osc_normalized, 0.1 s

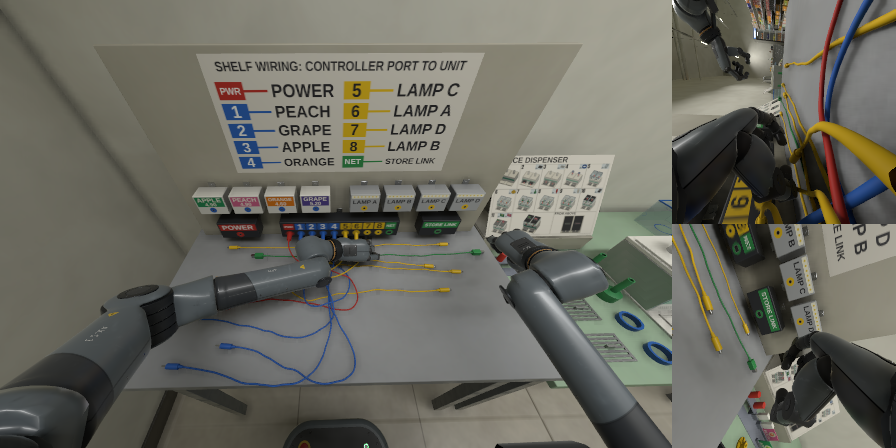R 480 -465 142, 26 -53 -81, 96 22 17, 16, tips 17 24 107, 26 68 109, 6 44 75, -13 41 67. L 605 -108 26, 68 -34 -65, 26 94 -22, 16, tips 17 -24 107, 26 -69 109, 6 -44 75, -13 -40 67. Base. Camera 131 -3 617, 71 -2 -70, -3 -100 0

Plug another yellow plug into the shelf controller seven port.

[0.000, 0.000, 0.000, 0.000, 0.000, 0.000, 0.67, 0.000, 0.000, 0.000, 0.000, 0.000, 0.000, 0.000, 0.000, 0.000, 0.000, 0.000, 0.000, -0.002, 0.000, -0.029, -0.010, -0.014, -0.008, 0.64, 0.000, 0.000, 0.000, 0.000, 0.000, 0.000, 0.000, 0.000, 0.000, 0.000, 0.000, 0.000, 0.000, 0.000, 0.000]
